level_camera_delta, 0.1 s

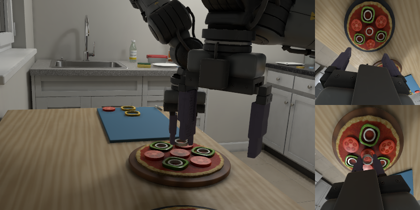R 70 255 733, 0 100 0, -100 0 -1, 33. L 94 146 431, 0 100 0, -83 0 56, 94. Base. Camera 1180, 1 23 97, 100 -4 0

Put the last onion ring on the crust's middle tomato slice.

R499503500500499500499 L500500500 B500500500
